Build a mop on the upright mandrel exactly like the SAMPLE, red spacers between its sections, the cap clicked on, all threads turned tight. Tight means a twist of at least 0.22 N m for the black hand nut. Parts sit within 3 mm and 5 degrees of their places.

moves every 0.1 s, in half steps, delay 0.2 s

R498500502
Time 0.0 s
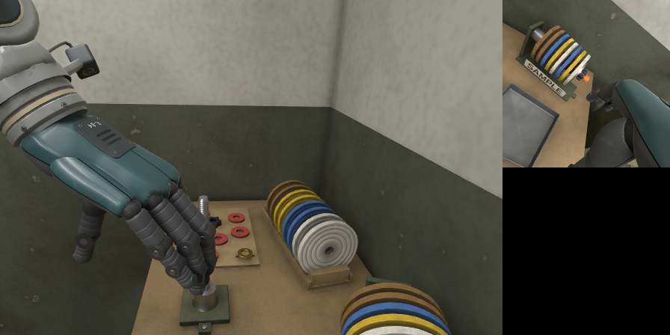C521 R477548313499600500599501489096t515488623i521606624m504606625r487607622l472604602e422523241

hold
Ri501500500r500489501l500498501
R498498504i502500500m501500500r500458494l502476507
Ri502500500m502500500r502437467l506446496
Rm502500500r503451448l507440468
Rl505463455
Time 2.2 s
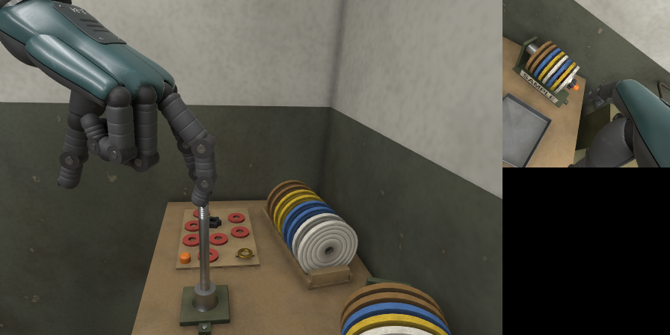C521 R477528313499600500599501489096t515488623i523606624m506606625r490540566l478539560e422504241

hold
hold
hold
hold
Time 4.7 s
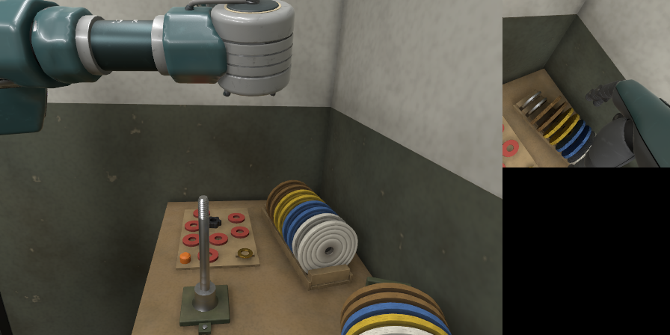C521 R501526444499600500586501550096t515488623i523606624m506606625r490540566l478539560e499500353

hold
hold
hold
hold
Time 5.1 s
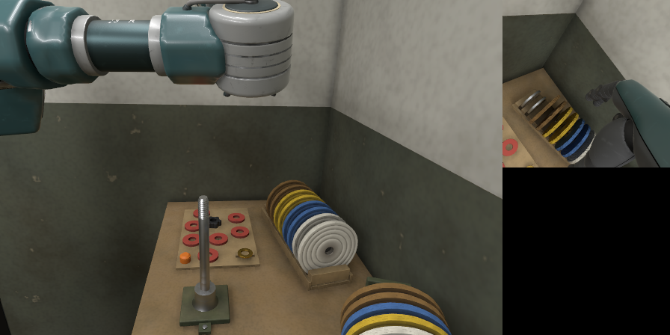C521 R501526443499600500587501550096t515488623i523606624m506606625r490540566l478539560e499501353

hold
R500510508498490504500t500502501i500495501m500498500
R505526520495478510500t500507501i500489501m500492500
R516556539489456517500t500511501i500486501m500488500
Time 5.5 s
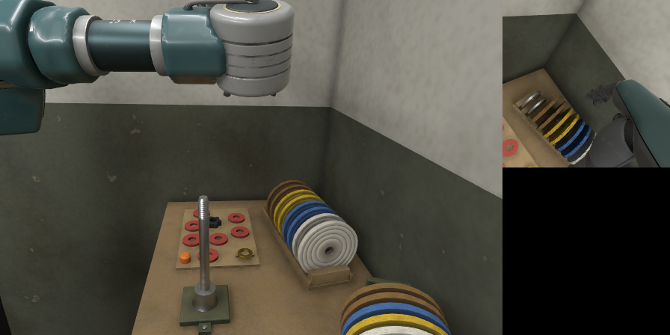C521 R501526444499600500586501551096t515488623i523605624m506606625r490540566l478539560e499501353

R523578551487438521500t500512501i501488500m500488500
R531598560487424519500t500512500i501489500m500488500
R533606560489416511500t500512500i500489500m500488500
R531612556498414498500t500512500i500489500m500488500
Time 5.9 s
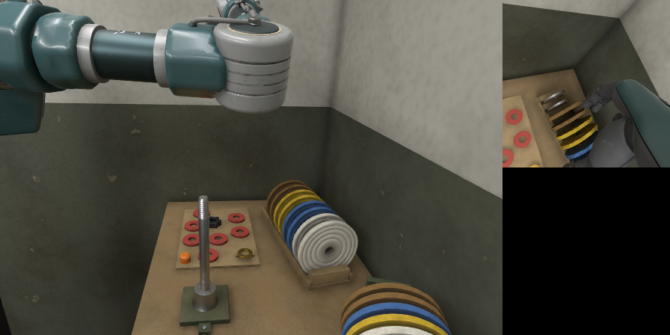C521 R505538451488599490564515575075t515501625i524589626m506593625r490540566l478539560e499506356

R529612554509416488500t500512500i500488500m500488500
R527610554517426477500t500510500i500488500m500488500e489558525
R523608557520436469500t500510500i500487500m500488500
R519606563520446465500t500510500i500494500m500488500
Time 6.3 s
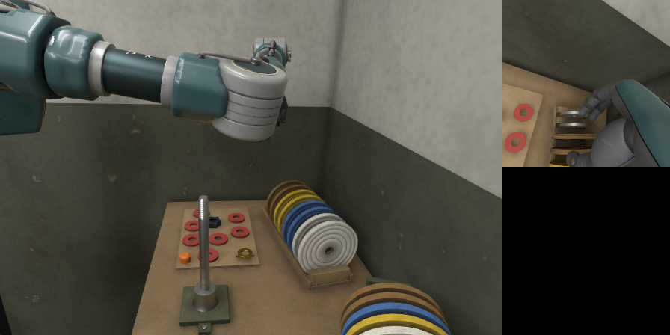C521 R511558461495599484519516597049t515514625i524576626m506579625r490540566l478539560e498518364

R515606565520456463500t500510500i500494500m500495500
R515598559518468467500t500504500m500495500
R513588547513480473500t500505500
R510564531509488482500t500503499i500498499m500498499
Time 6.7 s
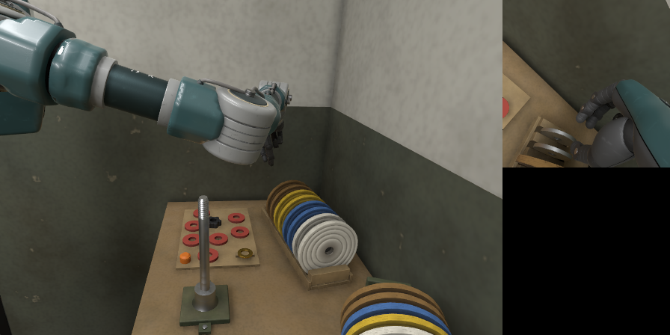C521 R517582475524597502480503598022t515527625i524564626m506565626r490540566l478539560e495529370

R507542516t501510497i499495498m500495498r500500498l501500498
R504518506t500502500i500499500m500499500r500500499l501500500
Rt500505499i500498500m500497500r500500499l500500499
Rt500508498i499497499m500496499r500500497l500500497
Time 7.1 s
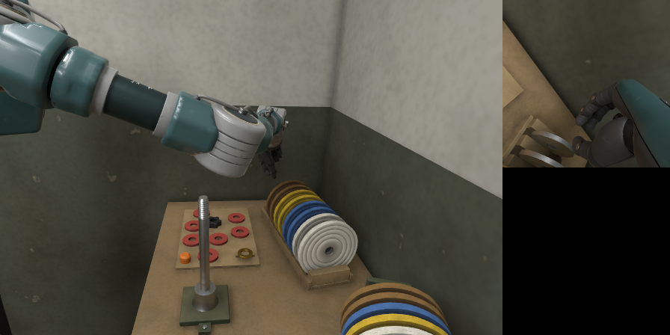C521 R520594481533594509473500596010t516534623i523559624m506561624r490540565l479539559e491536375

Rt499497501i500503501m500502501r500500501l500500501
Ri500504501m500503501
Rl500500502
R496498500
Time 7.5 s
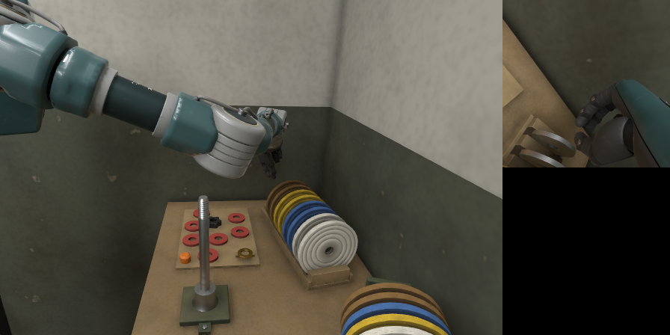C521 R520594481533594509473500596009t515536623i523560625m506560625r490540565l479539559e491537376

R494496500
hold
hold
hold
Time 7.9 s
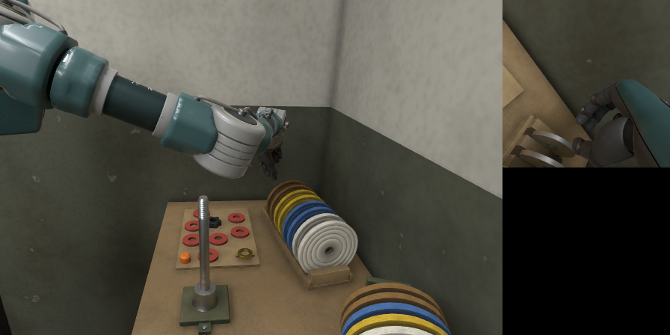C521 R520594481533594509473500596015t515531625i523562626m506562625r490540566l479539560e491537375

R508522502
R518544505
R520558505
R518552507e485516525
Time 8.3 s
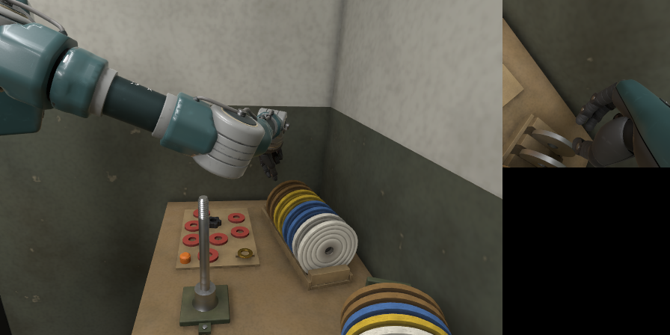C521 R521596481533594509473500596015t515531625i523562626m506562625r490540566l479539560e491537376

R514546505502500498500e487514525
R512536505
R508528502
R504522502
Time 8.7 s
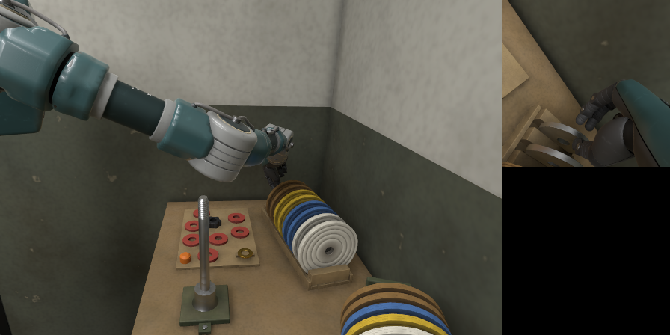C521 R525607482533594509473500596015t515531625i523562626m506562625r490540566l479539560e488541381

R502512502
R498504502
hold
hold
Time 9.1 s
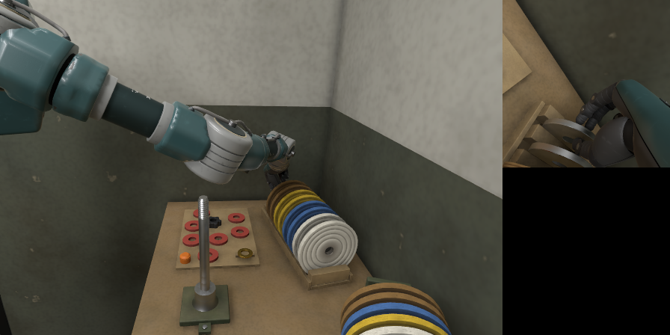C521 R527611482533594510473500596015t515531625i523562626m506562625r490540566l479539560e486543383

Rt500506500i500494500m500495500
hold
Rt500506500i500494500m500495500
Rt500506500i500494500m500495500
Rt500501500i500499500m500494500
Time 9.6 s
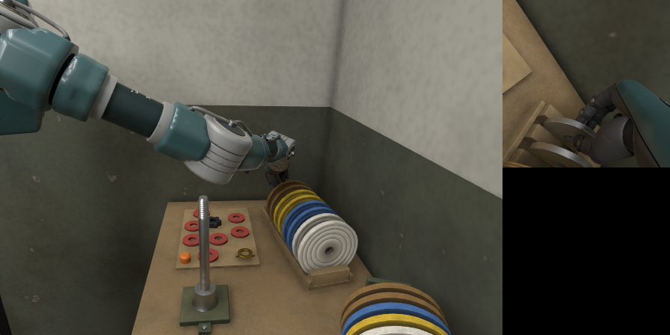C521 R527611482533594509473500596006t515536625i523557626m506558626r490540566l479539560e486543383

Rt501510496i499495497m500496497r500500499l500500499
Rt503521492i498491496m500493495r500500497l501500497
Rt504529487i497488494m499490493
R496494500t503526488r500500497l501501497
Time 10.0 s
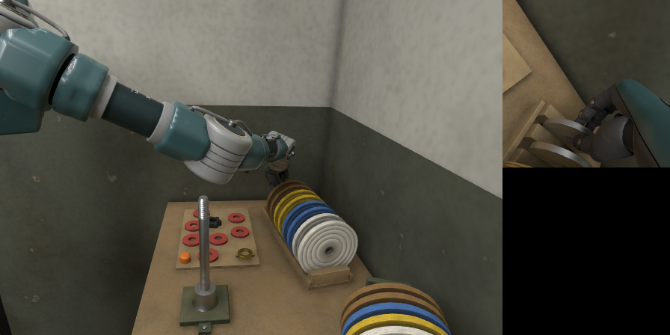C521 R527611482533594509473500596004t515535625i524555626m506555626r490540566l478539560e486543383

R496488500t503526489i497487495m499488494r500500497
R496474500t503525489i498486495r500500497l500500498
R496462502r500500497l500500498
R494450502500500500500
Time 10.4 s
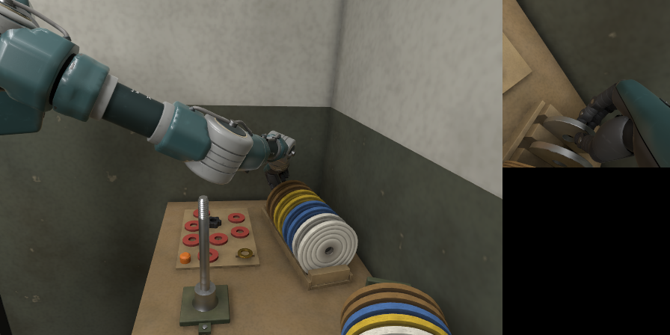C521 R527611482533594509473500596002t515538624i523556625m506556625r490540562l479540556e486543383

R494438500r500501497l500501498
R488426497498504502500
R478420495494510508500
R459418488487522519500r499501499l500501498e523454491
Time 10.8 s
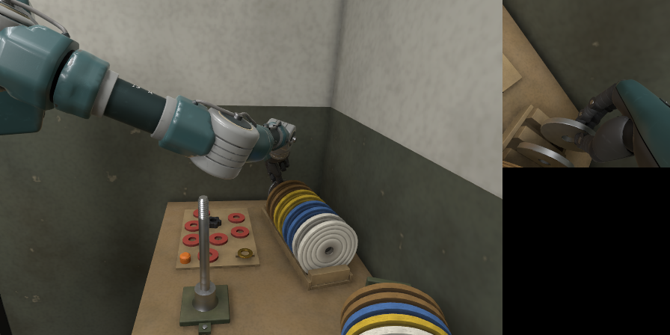C521 R526600482533594509473500596002t515538624i524555626m507556625r491541558l479540553e489539381

R439416479480536533500e522448495
R428420470476550541500
R430432462476556545500t504525489m498487493r500501499
R438446457478560543500
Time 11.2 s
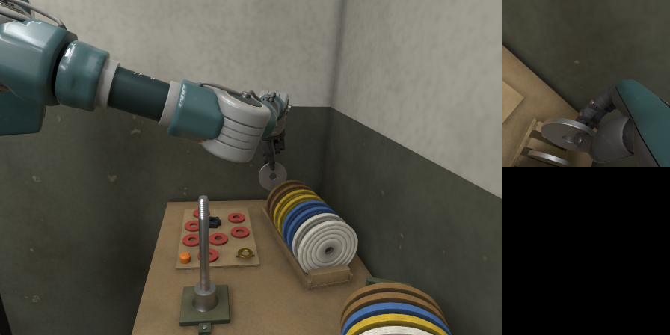C521 R517584479517598495491506599002t515538624i524555626m507556625r490542557l478541551e493531377

R447456449480562541500
R455464441480566539500
R466470434480566535500
R476476429480568533500e509488452
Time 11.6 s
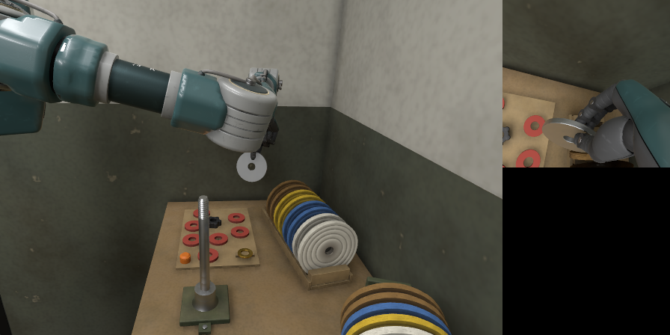C521 R504574469483597481527523593002t515538624i524555626m507556625r490542556l478542551e495525374

R484480423480568533500e507488442
R491484415480568533500
R497486408478566533500
R501488402476566533500
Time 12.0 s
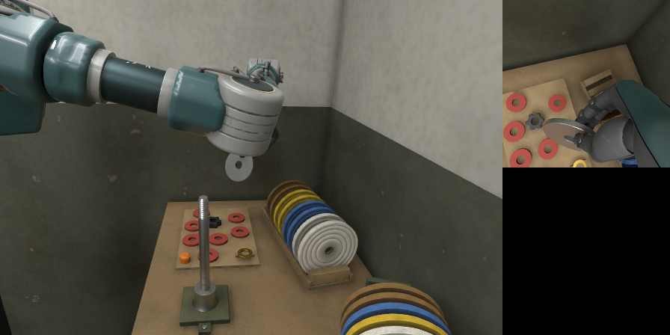C521 R499569454454587484559543568002t515538624i524555626m507556625r490542556l478542551e497523363

R503490400476564535500
R502490396478562539500
R502488390480562545500
R500484384483560549500
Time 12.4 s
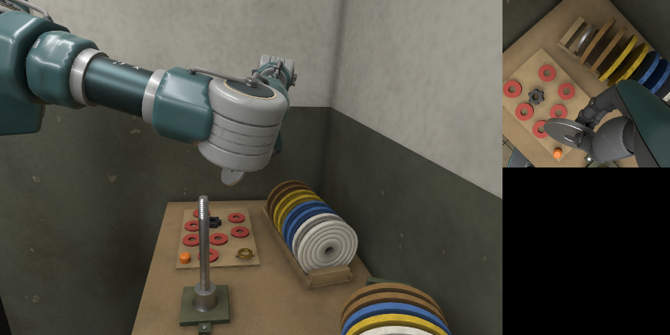C521 R499567435431572499569566530002t515538624i524555626m507555625r490542556l478542551e497523348

R498484382487556551500e466490394
R493482379495552554500e456486389
R489478377501550558500
R483476373509548559500
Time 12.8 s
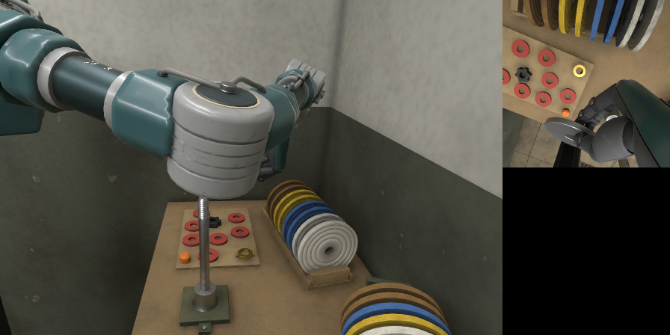C521 R498563413416548524549587498002t515538624i524555626m507555625r490542556l478542551e491522328

R479476373517546557500
R475480378521540551500
R476486393524532541500
R478494419518522529500
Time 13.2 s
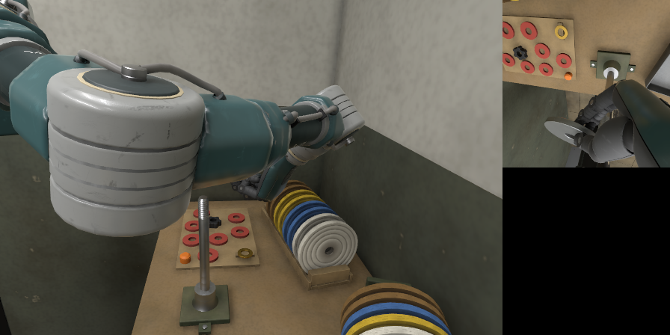C521 R495558389417511555510599495002t515538624i524555626m507555625r490542556l478542551e478517305

R485502447513514517500
R489504473
R495502490
hold
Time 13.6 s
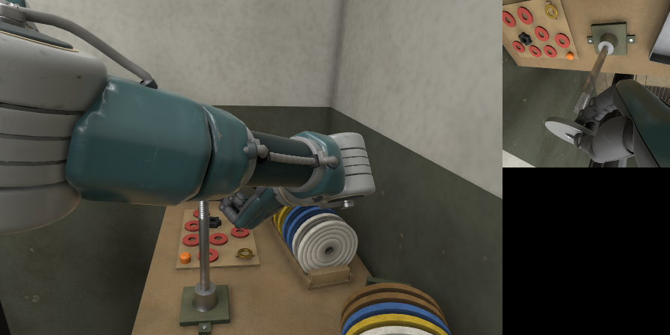C521 R492556374426490567493600507002t515538624i524555626m507555625r490542556l478542551e466510292

R496498500
hold
R496498500502500502500
R496498502
R492506508
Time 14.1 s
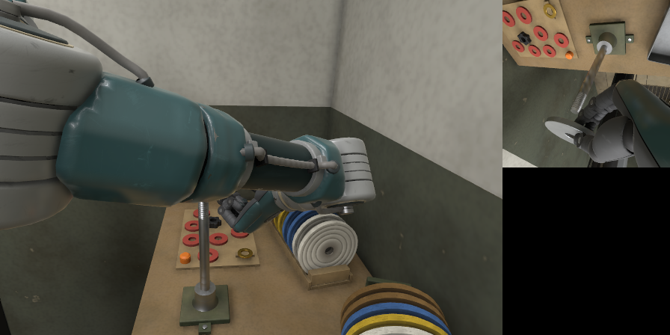C521 R492557373426490567493600507002t515538624i524555626m507555625r490542556l478542551e465509292

R485518519
R481528525502500502500
R483532525
R487532517502500502500
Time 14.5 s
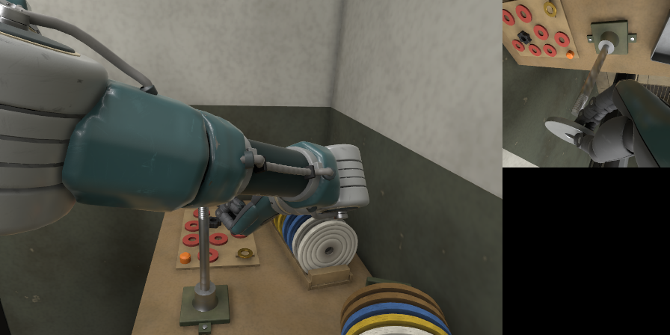C521 R491559375426489566492599507002t515538624i524555626m507555625r490542556l478542551e465510292

R492528508
R496522502
R496518502
R494512502
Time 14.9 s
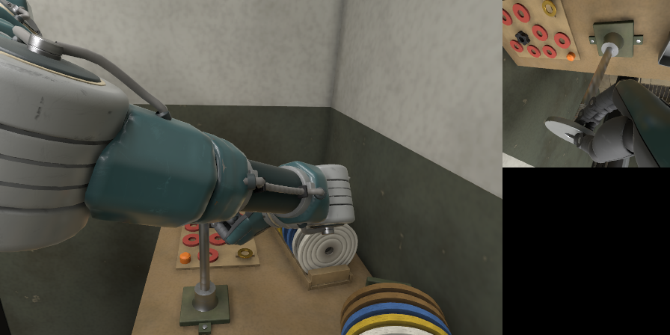C521 R489565378426488566491599508002t515538624i524555626m507555625r490542556l478542551e467513294

R492506504
R490504503t504526489m498489495r500501499
R488504505
R492504504
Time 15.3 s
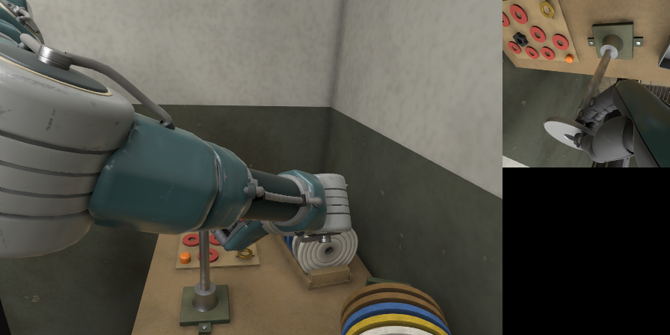C521 R488568378426488566491599508002t515538624i524555626m507555625r490542556l478542551e467514294

R496504502
R498506502
R498506502
R498506500
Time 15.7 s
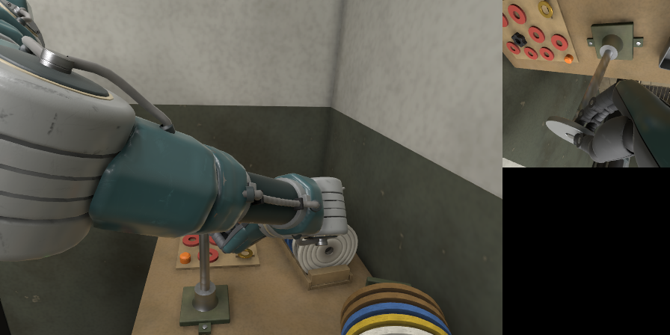C521 R488570378426488566491599508002t515537625i524555626m506555625r490543556l478542551e467514294

R498502500
hold
hold
R498510502
